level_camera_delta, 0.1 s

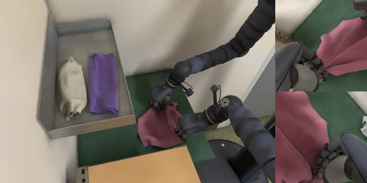R 104 803 580, 8 100 3, -94 8 -33, 5, tips 15 36 125, 21 55 124, 4 56 124, -13 58 122, -28 60 110. L 183 733 406, -5 100 -1, 100 5 1, 0, tips 15 -44 121, 19 -58 124, 4 -55 124, -12 -52 122, -28 -54 109. Camera 818, 0 76 64, 100 1 0

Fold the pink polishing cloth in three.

R489502503500500500503t500500500i500504501m500502502r500500500l500500500 L499500500500500500500t504476487i501518493m500507497r500500500l500500500
